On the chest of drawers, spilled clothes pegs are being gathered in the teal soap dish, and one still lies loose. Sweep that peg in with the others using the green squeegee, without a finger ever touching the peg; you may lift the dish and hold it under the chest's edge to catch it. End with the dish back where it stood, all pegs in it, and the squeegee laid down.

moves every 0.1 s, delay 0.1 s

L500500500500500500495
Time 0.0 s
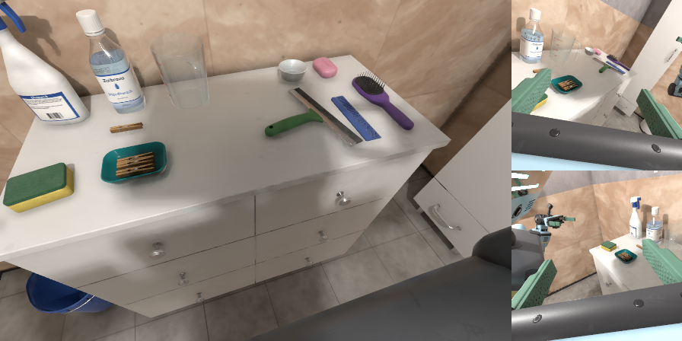C551 R544513286401507515515498599110e625581273 L400536263563507577577485438110e383598183

L503498502500501500500
L507496505500503499496
L514492511500506498500
L522487517500510498496
L531484523499512498500
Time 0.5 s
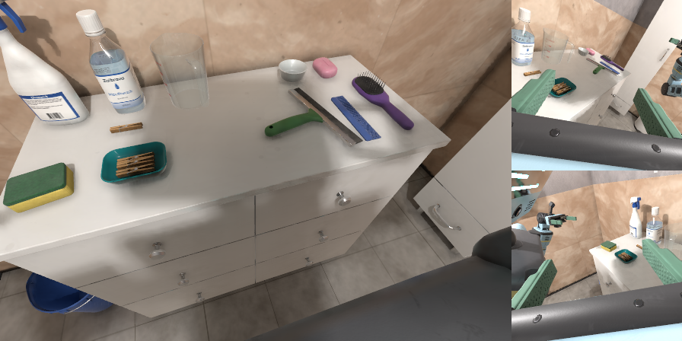C551 R544513286401507515515498599110e625581273 L404533266569506573572484433097e380596185

L537484527499512498495
L540486528498512498500
L540489529497511499496
L541493530496509500500e486473536
L542496530495508502496e492478543
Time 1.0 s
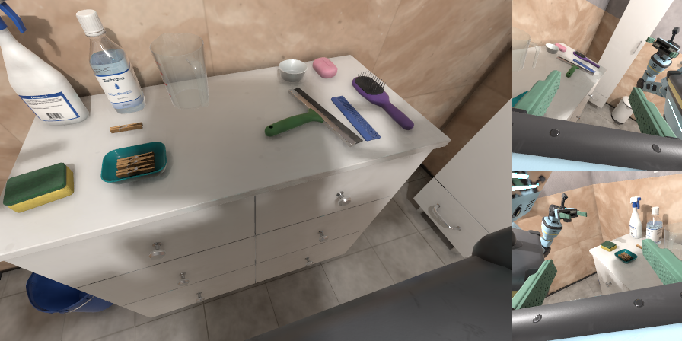C551 R544513286401507515515498599110e625581273 L425526282583507555555478420088e369582199

L541500530495506503500e498482547
L541503531495505504496
L541506531495504505500
L541508531495503505496
L541511530494502506500
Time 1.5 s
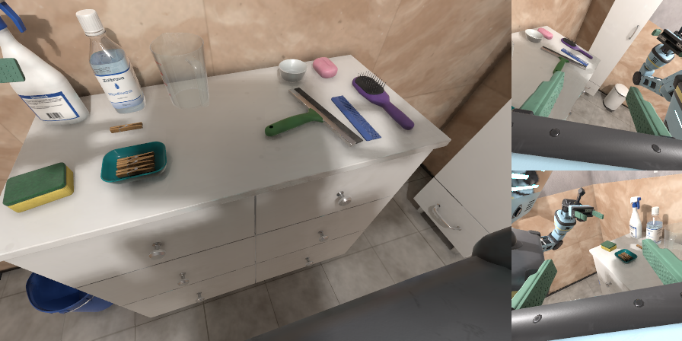C551 R544513286401507515515498599110e625581273 L448527298588518545548474416076e369572225

L540514530495501507496
L540516530495501508500
L539518530495501508496
L538520530496500508500
L537523530497500509500
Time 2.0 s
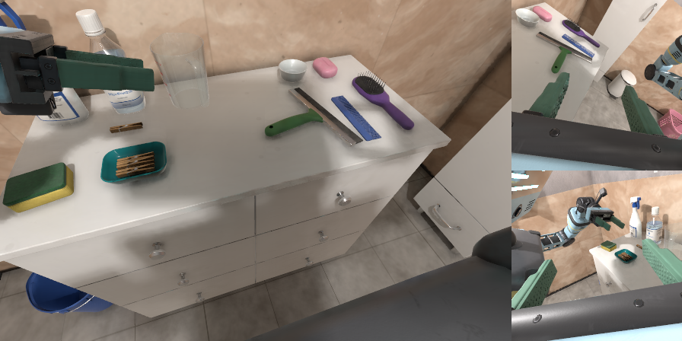C551 R544513286401507515515498599110e625581273 L469536315585534540550472418068e380567248

L537524529497501509500
L536525529498501509497
L535526529498500509500
L534527529499500509500
L533529529500501510500
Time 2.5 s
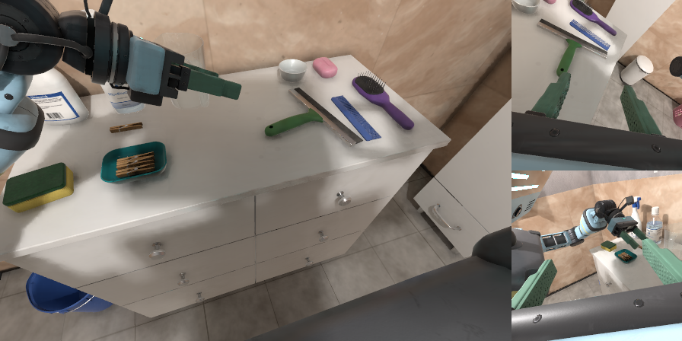C551 R544513286401507515515498599110e625581273 L489550331578550536553476418065e396563265

L532530529500502510500
L531531529501502509500
L531532528502502509500
L530533528503503509500
L529533529504503508500
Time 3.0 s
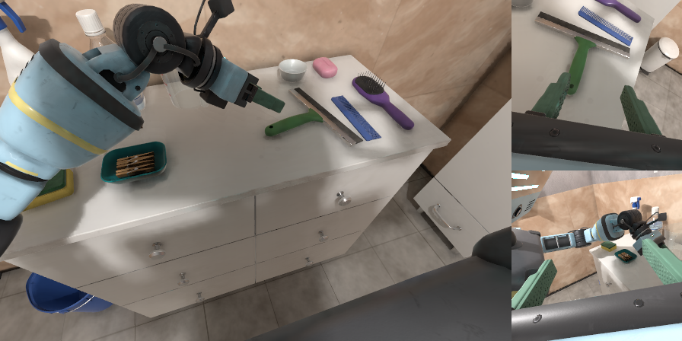C551 R544513286401507515515498599110e625581273 L506567347570563534553487416065e416560275

L527532527504503507500
L523528523504503507500
L517521517503503505500
L512514511502502503500
L507508506502500502500
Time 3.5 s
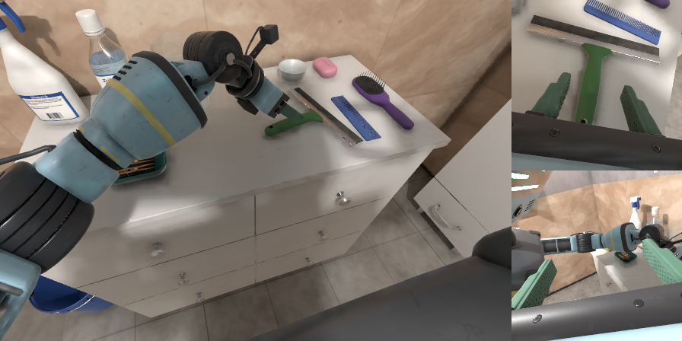C551 R544513286401507515515498599110e625581273 L517582359564569534548498413065e436558280

L503503502501500501500
hold
L500500500
L500500500500500500496
L500501500
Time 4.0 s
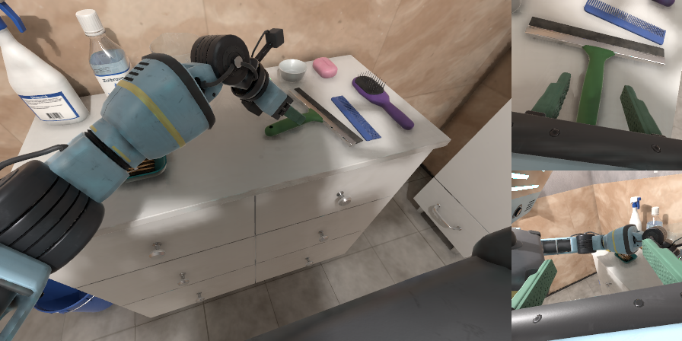C551 R544513286401507515515498599110e625581273 L518583361563570535548500412065e439558280

L500503501500500500492
L501506501
L501508500500500500496
L501511501
L501513501
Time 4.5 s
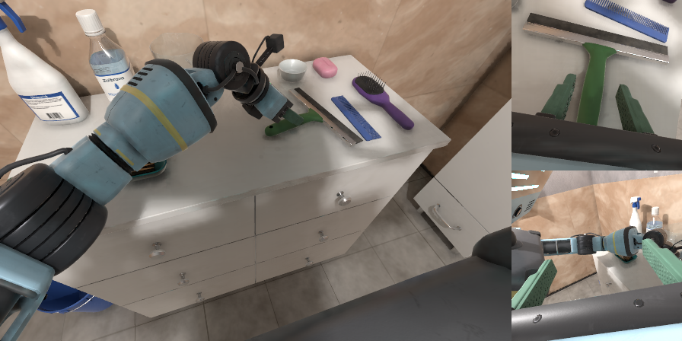C551 R544513286401507515515498599110e625581273 L518586361563570535548500412052e440559280

L501513501
L501512501
L501509501
L500506500
L500503500
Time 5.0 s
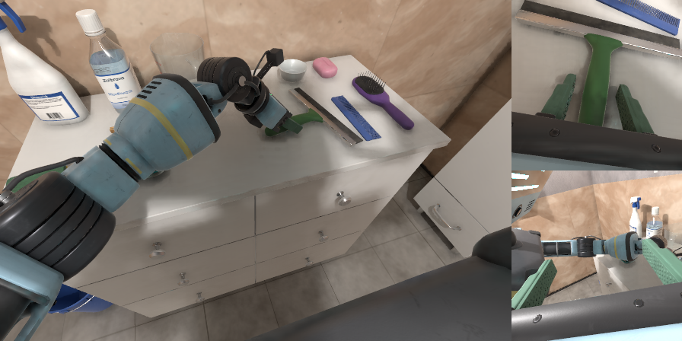C551 R544513286401507515515498599110e625581273 L519592361563570535548500412052e441562279

hold
hold
L500500500500500500460
L500500500500500500460
L500500500500500500460
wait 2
L500500500500500500460
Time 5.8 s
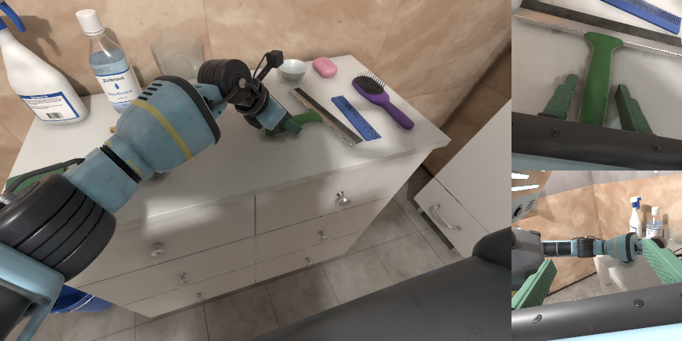C551 R544513286401507515515498599110e625581273 L519593361563570535548500412043e441563279

L500500500500500500470
hold
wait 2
L500496500
L499491499
L497483496500499501500
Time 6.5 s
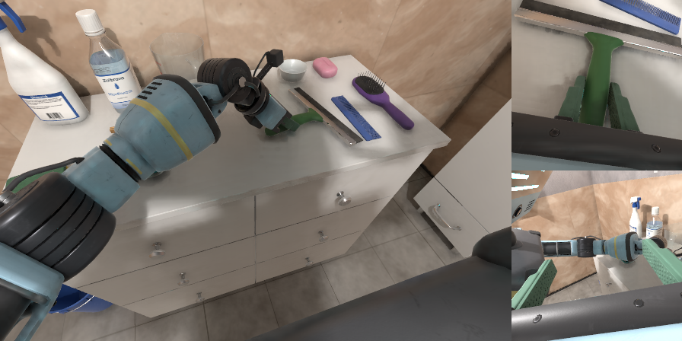C551 R544513286401507515515498599110e625581273 L519592361563570535548500412030e441562279

L494479493499498502500
L493480492
L495487494499499501500
L497493497
hold
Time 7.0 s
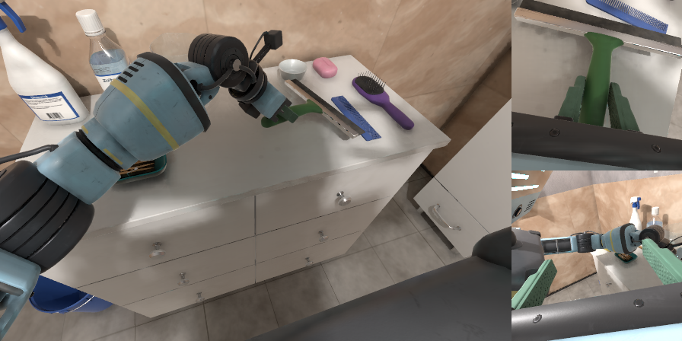C551 R544513286401507515515498599110e625581273 L516583358560572535551500414030e436558280

hold
hold
L498498495500499500500
L494496489499498502500
L486492480498496504500
R499500500500500500488 L480488473497494505500
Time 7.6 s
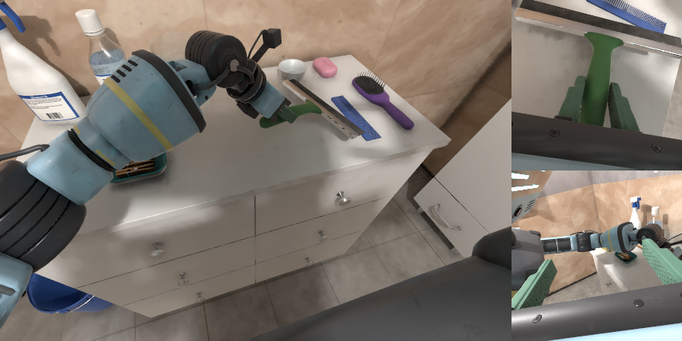C551 R544513286401507515515498599110e625581273 L515582356558573535552500415030e433558280

R495501503498498501500 L474485466495492506500
R490503507495496501475 L470483462494490507500
R481506513492494502500 L467483462493489508500
R473508517488492502486 L465483464493488508500
R466511521485491500500 L462483469493487507500
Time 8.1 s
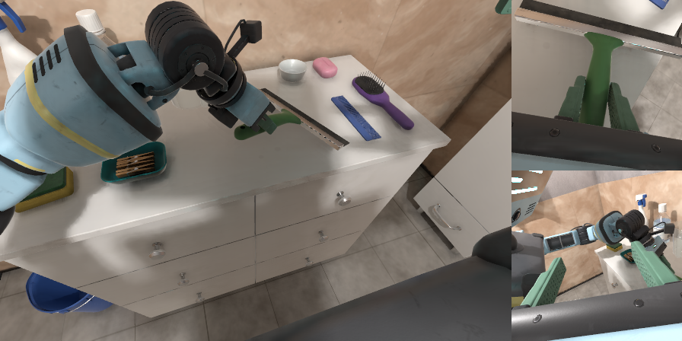C551 R539514289401506508509505599084e625581274 L500574337543583537565500424030e416552277

R462513524483492498487e499481517 L461484473492486506500
R460517524482495495500e487487527 L460485478492485506500
R458519523482497492487e477491534 L459487483493484505500
R456522522482501489500e477486534 L458489489493484504500
R456524520483504487488e478482531 L457491494493483504500
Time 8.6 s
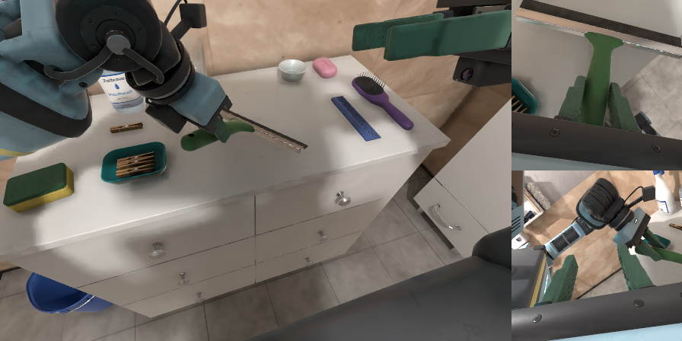C551 R519523301401512493498536593045e620574286 L479566323523591534584500445030e403544272

R457526519485507485500e476482530 L456493498494482503500
R458528519486510484490e471483530 L456495503496482502500
R460529518488513483500e468486528 L456499507497483501500
R461530517490514483492e465487526 L456501510497483501500
R462531517492515484500e462489524 L456503513498482501500
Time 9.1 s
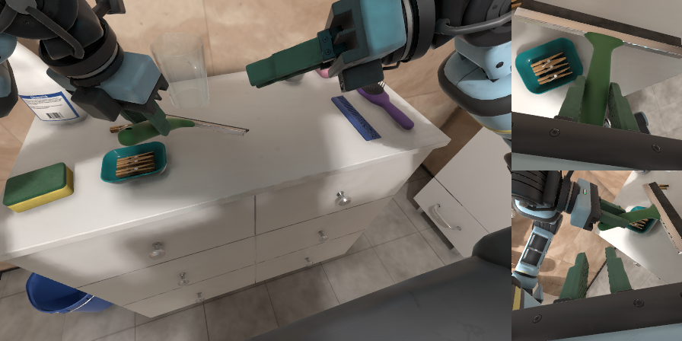C551 R495538312407538499523558578023e605565302 L455563323508595530597499475030e393540266

R464533517493516485500 L456506515500482501500
R465533517495518485500 L456508516501482500500
R466534516497518486500 L456510517502482500500
R467535516499518487500 L460511517502484500500
R467536518500519488500 L466510515502486501500
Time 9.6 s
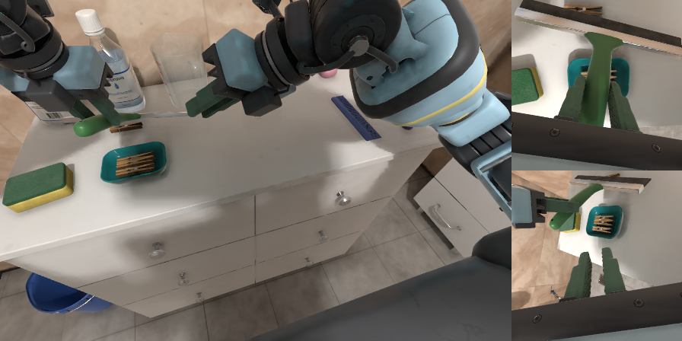C551 R475557321425563518560555558015e583561313 L431567331498595530600500510030e386542260

R468537518501519489500 L476508510502490501500
R469537517503518491500 L485505506502494501500
R472534516504516492500 L493502503501497500500
R477530514503513493500
R484521510503510496500
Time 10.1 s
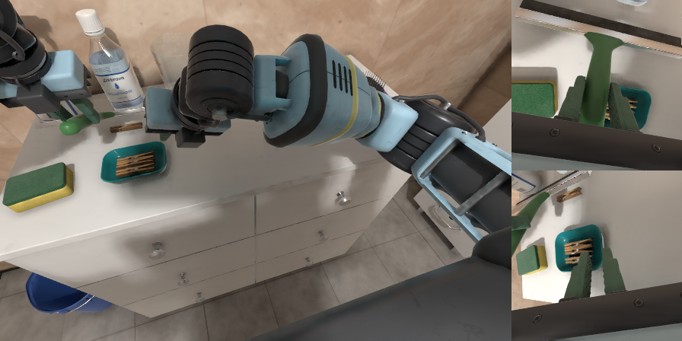C551 R458577330449575541585539535015e559562315 L419571337492595531596500526030e384543258

R489513506502507498500
R494506503501503499500
L500499500
hold
hold
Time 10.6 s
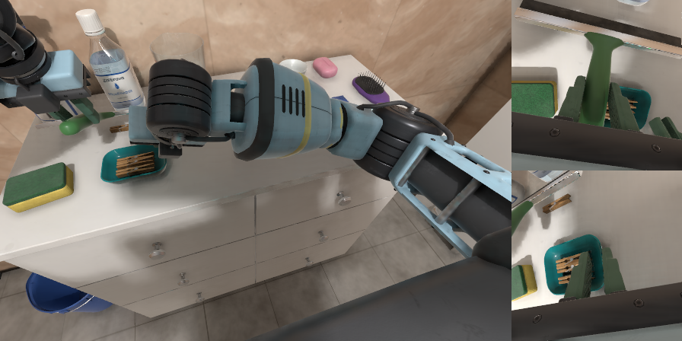C551 R453584333457576548590534527015e551564314 L419571337492595531596500526030e384543258

R501503500500500499500
R501507501500501498500
R499512501
R497514500
R497513500
R496512500
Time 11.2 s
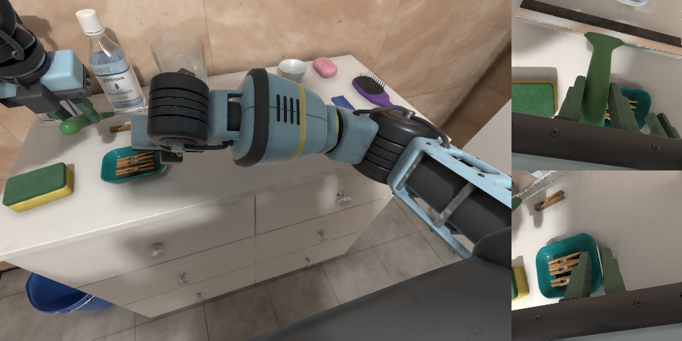C551 R453589334459577548591532527015e550566313 L419571337492595531596500526030e384543258

R497509500
R498506500
hold
hold
R500499500501500500485
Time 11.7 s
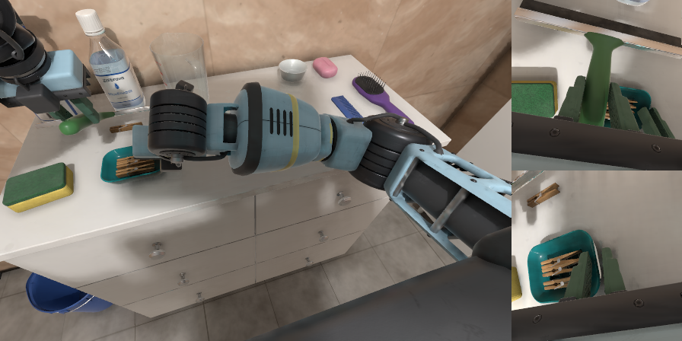C551 R452593334459577548591532527015e549568313 L419571337492595531596500526030e384543258

hold
R500500500
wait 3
R500498499
R501495497
R503490493
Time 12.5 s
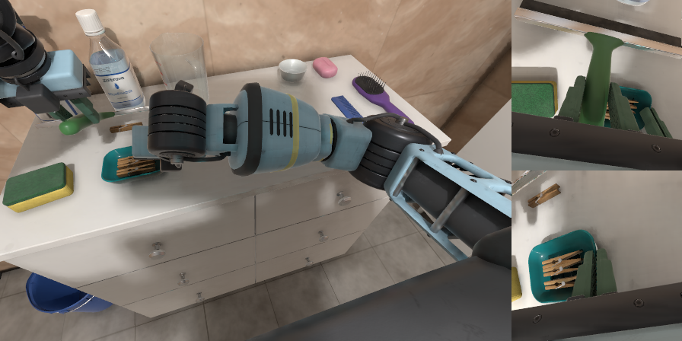C551 R452593334459577549591531527003e549568313 L419571337492595531596500526030e384543258

R505488488
R508488481e504494502 L500499500501500501500
R512490474
R515494468499499500500
R516498465
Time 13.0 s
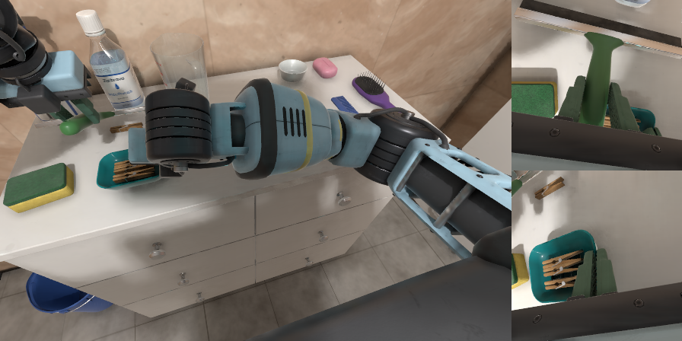C551 R455587325459577549591531527003e551566313 L419571337491594532596500526030e384543258

R517498464
R517498463500500500500e502496502
R517499463e502484505
R517500464e501476507
R517503466e499477506
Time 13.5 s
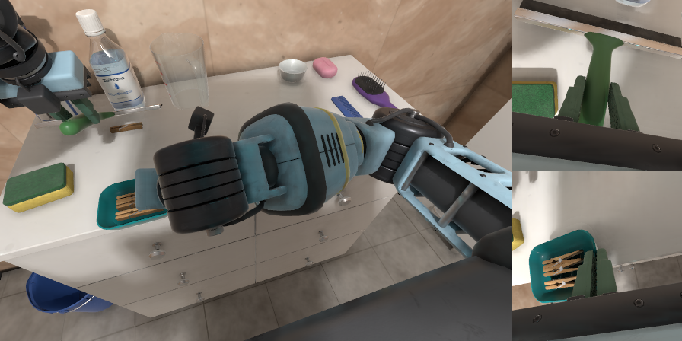C551 R464586305458577549591531528003e553564314 L419571337491594532596500526030e384543258

R516509469e497479504
R515515476e500486503
R515521484e505501501
R513525493e510512499
R511526498
